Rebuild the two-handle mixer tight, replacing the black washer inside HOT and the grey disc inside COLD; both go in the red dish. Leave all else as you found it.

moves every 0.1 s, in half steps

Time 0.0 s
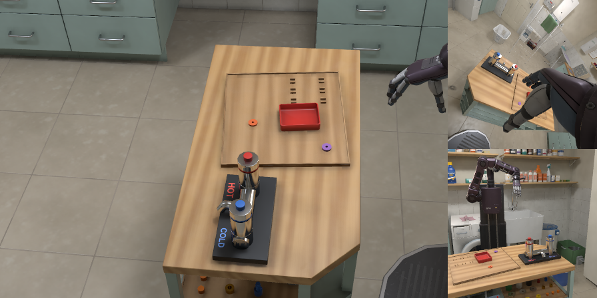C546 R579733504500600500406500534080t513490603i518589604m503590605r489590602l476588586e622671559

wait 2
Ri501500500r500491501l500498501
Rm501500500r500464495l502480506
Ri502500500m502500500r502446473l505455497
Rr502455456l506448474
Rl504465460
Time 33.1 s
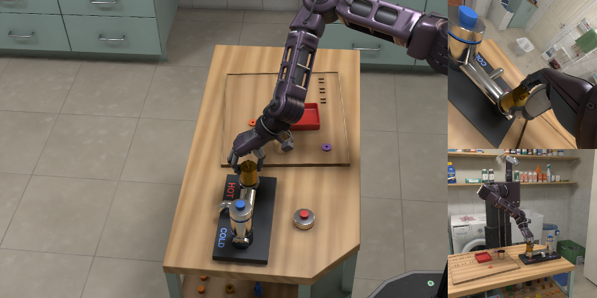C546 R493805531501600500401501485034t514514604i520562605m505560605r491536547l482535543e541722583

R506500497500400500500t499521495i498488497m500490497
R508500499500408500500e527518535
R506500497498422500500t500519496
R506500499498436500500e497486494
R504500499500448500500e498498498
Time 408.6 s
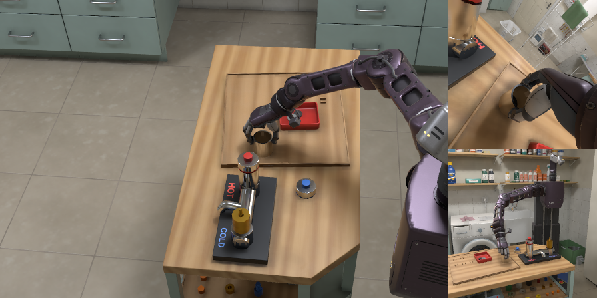C546 R503819570500600500401500514045t513509604i520567605m505566605r492534555l482533549e574741537

R499490496t501524496i499489498m500490497r500500497
R499476496t501524496i499487498m500487497l501500498
R499458490r500500498
R497442480t502524496r500500498l500500498
R496424466m500488497r500500498l500500498e529444508
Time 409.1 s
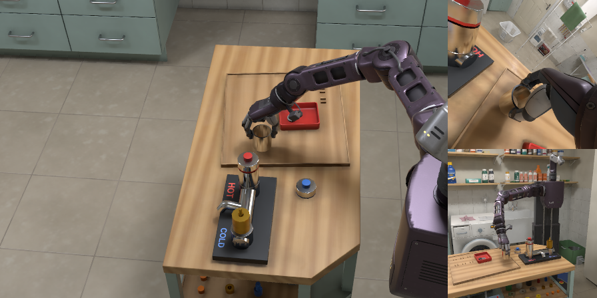C546 R503811568500600500401500514043t512509604i521566605m505565605r492534552l482533547e576736539

R492408455
R489396447r500500498l500500498
R491392443
R490398439500494500500
R489412433500484500500r500501498l500501499
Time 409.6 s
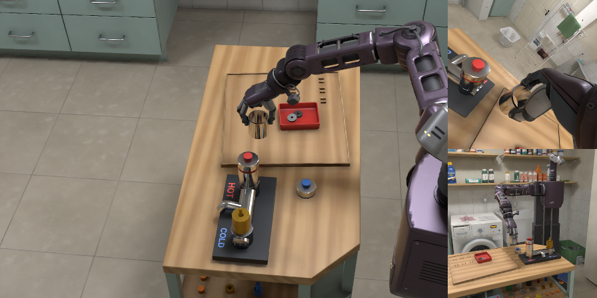C546 R500789556500600500401500513043t512509604i521566605m505565605r492533549l482533544e585725540

R484436419498478500500
R482462408498476500500
R478482392500474500500e486490500
R477494382500472500500e476486499
R476498376500472500500e464486499
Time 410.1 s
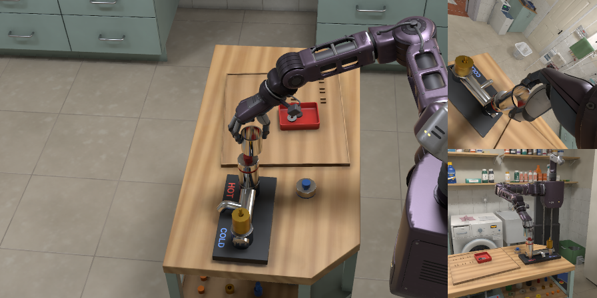C546 R495780530500600500401500489043t512509604i521566605m505565605r492534548l482534544e584722539

R476500376498472498500r499501499l500501499e455490498
R478504376498472498500e445492495
R478512378498470500500e438490492
R480518390500474500500
R482518408500478500500
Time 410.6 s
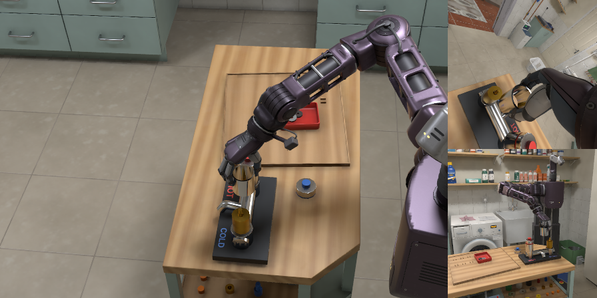C546 R490782504500600500405500468043t512509604i521566605m505565605r491535547l482535543e570719538

R487518431500484500500
R494520456498488502500
R499516478498492500500
R501508490
hold
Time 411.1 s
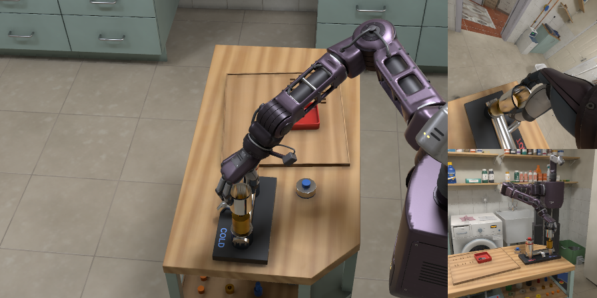C546 R488786494500600499409500459043t512509604i521566605m505565605r491535547l482535543e563720536

hold
hold
R498516498
R496534499
R498546498
R500548498
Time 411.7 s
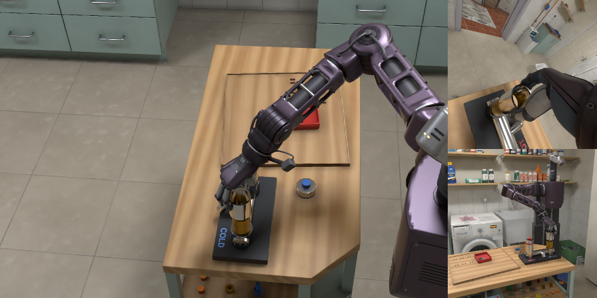C546 R487791494501600499409500459043t512509604i521566605m505565605r491535547l482535543e561723536

R502548498t503525495r500501500
R501546496
R500542498
R500536498
R500528498
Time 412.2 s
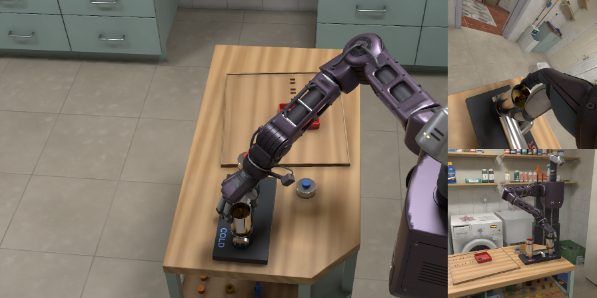C546 R487803494501600499409500459043t514509604i521566605m505565605r491536547l482535543e559729535

R502520498e496506499
R502510498e496500499
hold
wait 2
Rt500512499i499493500m500494499
Rt500501500i500499500m500499500
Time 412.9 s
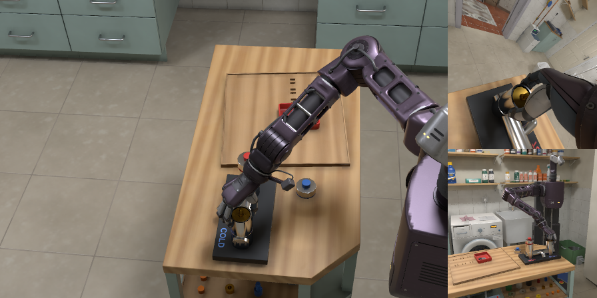C546 R487805494500600499409500459044t514509604i521566605m505565605r491536547l482535543e558730535

Rt500498500i500502500m500502500
Rt500496500i500504500m500504500
Rt500491500i500511500m500512500r500500501l500500501
Rt500487499i499515499m500516499r500500503l501498503
Rt499491500i499511500m500512500r500499503l500499503
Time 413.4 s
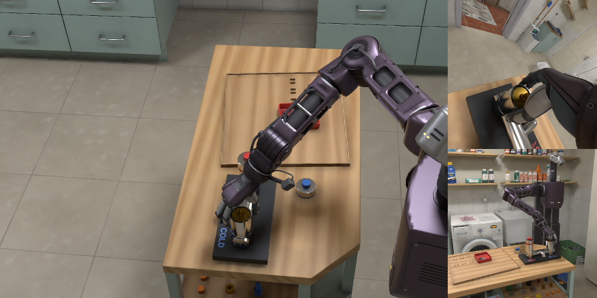C546 R487805494500600499409500459064t514500605i521577606m505576606r491536548l482535544e558730535

Rt499496500r500498505l501498505
Rt499501500r500499503
Ri500499500r500500503l501499503
R499488496t500501500r500500502
R499468496l500500501
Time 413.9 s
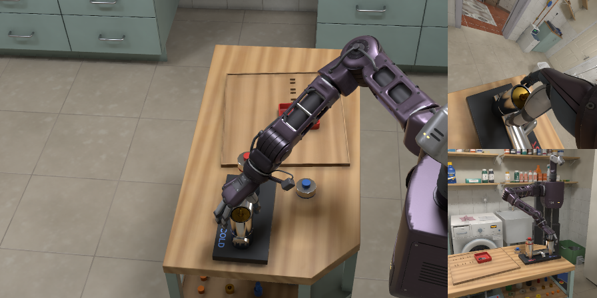C546 R487805494500600499409500459072t513497604i520581606m505582606r491535553l482533549e558729535

R502448498r500500501l500500501
R506436501502502500500r500500501
R515442510500504500500
R527458525500506500500
R543480541500508500500r500499501
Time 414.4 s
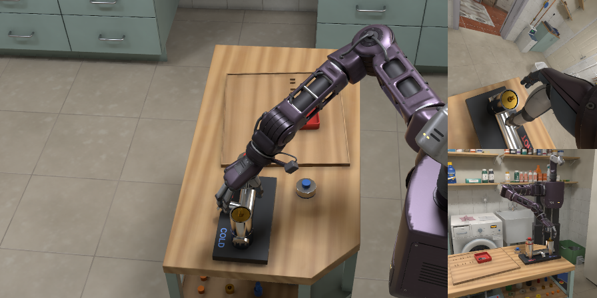C546 R490792496500600500408500462072t513497604i520581605m505582606r491534555l482533550e565724537

R559494555500508500500
R571512564500510500500e594506512
R576528571500512500500
R578544571500512500500
R575558569502512498500
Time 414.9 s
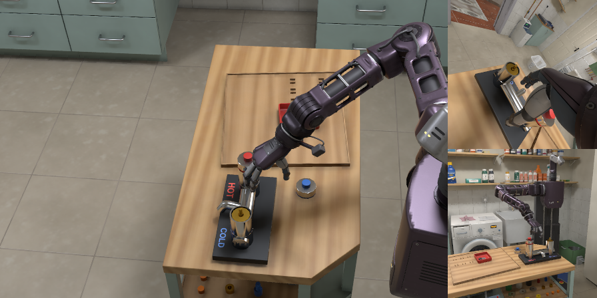C546 R507796513500600499405499470072t513497604i520581605m505582606r491533556l482533550e587726539

R573566567502512498500
R569568566500512500500
R567564564500512500500
R562558559502510500500
R548546546502508500500
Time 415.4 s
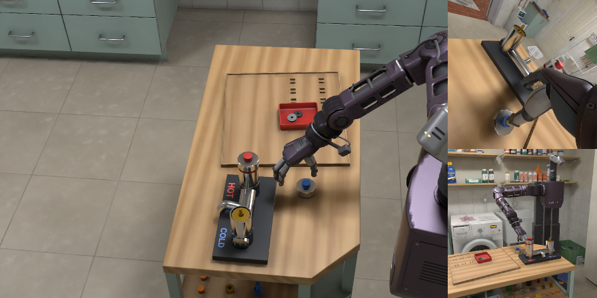C546 R524812529500600500402500479072t513497604i520581605m505582606r491533556l482533550e601730537

R534534532500506500500
R518518518500504500500
R509508505
hold
hold
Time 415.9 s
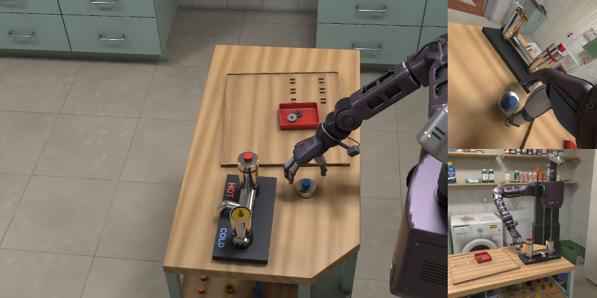C546 R529817534500600500402500482072t513497604i520581605m505582606r491533556l482533550e603731537

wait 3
R498500496
R496500497
hold
hold
R499498496
hold
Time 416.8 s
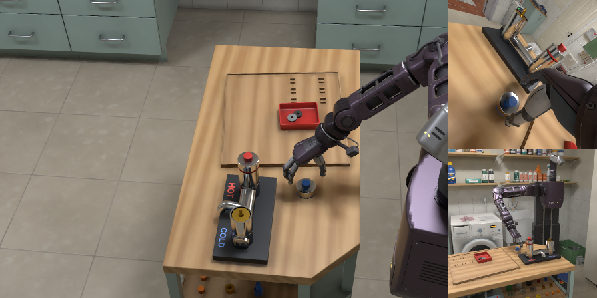C546 R529817534500600500402500482072t513497604i520581605m505582606r491533556l482533550e603731537

R499506496
R499522496
R499534496
R500540498e476514503
R500536498e480516501
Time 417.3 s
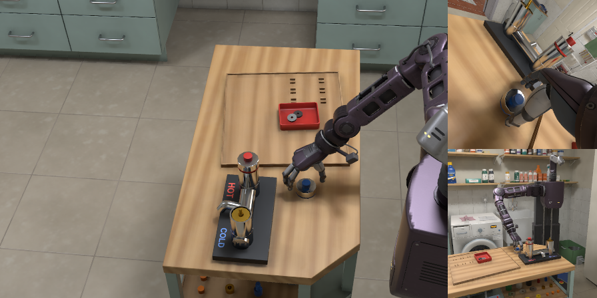C546 R529824534500600500402500482072t513497604i520581605m505582606r491533556l482533550e599732538

R500530498e486518500
R499520496
R499512496
hold
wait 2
Rt500505500i500495500m500496500
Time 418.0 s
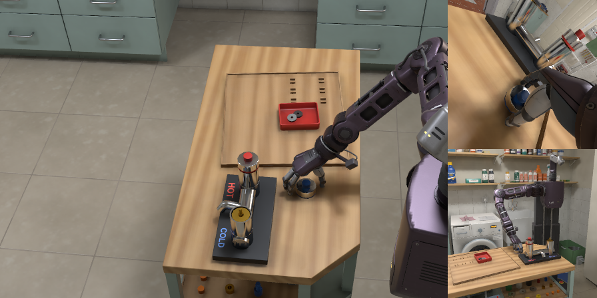C546 R529828534500600500402500482072t513497604i520581605m505582606r491533556l482533550e596735538

hold
Rt500505500m500496500
Rt500505500i500496500m500496500
Rt500505500i500495500m500495500
Rt500505500
Rt500504500i500495500m500495500
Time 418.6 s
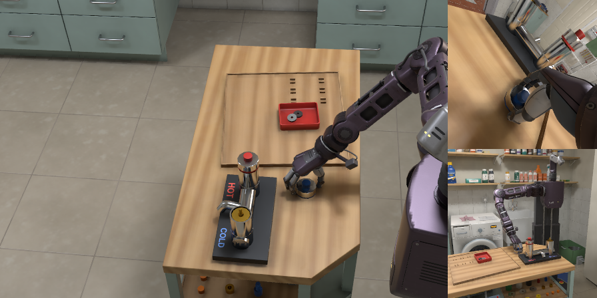C546 R529828534500600500402500482055t513506605i520573605m505575606r491533556l482533550e596735538

Rt500504500i500495500m501495500
Rt500504500i500495500m501495500
Rt500504500i500495500m500495500
Rt500499500i500501500m500495500
Ri500501500m500494500
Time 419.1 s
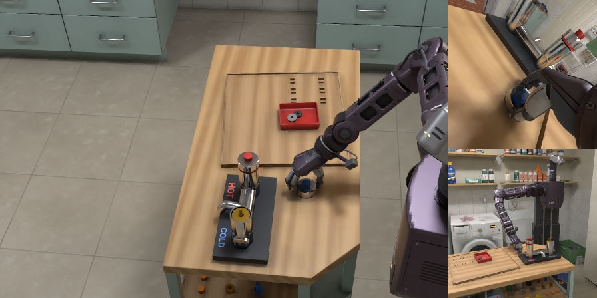C546 R529828534500600500402500482047t513508605i520569606m505567606r491533556l482533550e596735538

Rm500494500
Rt500506500i500497500m500498499
Rt501517498i499492499m500495498r500500498l500501498
Rt501526496i499488499m500492497l501500498
R498490496t501525495i499488498m499489496r500500497
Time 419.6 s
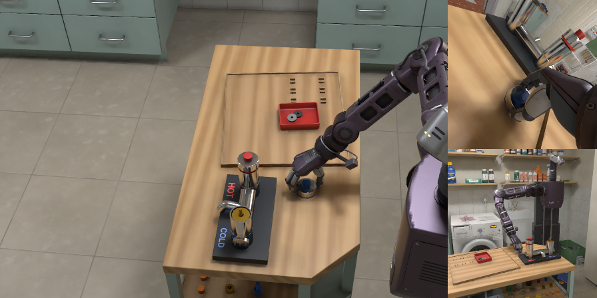C546 R529828534500600500402500482044t513510604i520568605m505566605r492534554l482533548e596735538

R498476496t501525495i499486498m499486496l501500498
R495462491r500500498
R490452485500496500500r500500498l500500498
R477446475500494500500r500500498l500500498
R463442462500492500500
